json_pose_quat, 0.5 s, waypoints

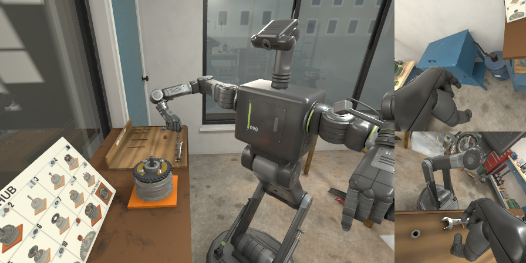R 114 -523 87, 1 0 -100, -23 97 0, 15, tips 17 25 107, 17 68 108, 7 43 74, -10 40 66, -22 39 60. L 358 358 303, 0 -1 -100, -100 1 0, 33, tips 15 -14 124, 15 -80 125, 6 -43 74, -10 -40 66, -21 -39 60. Base. Camera 774 378 617, -62 -66 -43, -73 68 0
{"right": {"position": [0.114, -0.523, 0.087], "rotation": [0.005, -0.114, 0.993, 0.001], "gripper": 0.015, "thumb": [0.017, 0.025, 0.107], "index": [0.017, 0.068, 0.108], "middle": [0.007, 0.043, 0.074], "ring": [-0.010, 0.040, 0.066], "little": [-0.022, 0.039, 0.060]}, "left": {"position": [0.358, 0.358, 0.303], "rotation": [0.001, 0.705, -0.709, 0.004], "gripper": 0.033, "thumb": [0.015, -0.014, 0.124], "index": [0.015, -0.080, 0.125], "middle": [0.006, -0.043, 0.074], "ring": [-0.010, -0.040, 0.066], "little": [-0.021, -0.039, 0.060]}, "base": [0.000, 0.000, 0.000]}

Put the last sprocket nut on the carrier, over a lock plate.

{"right": {"position": [0.055, -0.575, 0.035], "rotation": [0.000, -0.163, 0.987, -0.004], "gripper": 0.017, "index": [0.017, 0.069, 0.109], "little": [-0.021, 0.039, 0.060]}, "left": {"position": [0.359, 0.359, 0.301], "rotation": [0.003, 0.704, -0.710, 0.003], "thumb": [0.014, -0.013, 0.124], "middle": [0.007, -0.043, 0.074]}}
